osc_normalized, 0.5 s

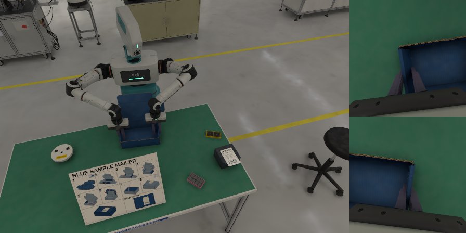R 488 -125 15, 1 0 -100, 0 -100 0, 9. L 484 112 34, 0 -1 -100, 2 -100 1, 26. Base. Camera 1448 127 1182, -69 8 -72, 12 99 -1

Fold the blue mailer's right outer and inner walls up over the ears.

[0.000, 0.000, 0.000, 0.000, 0.000, 0.000, 0.93, -0.001, 0.061, -0.029, 0.007, -0.002, -0.001, 0.84, 0.000, 0.000, 0.000]
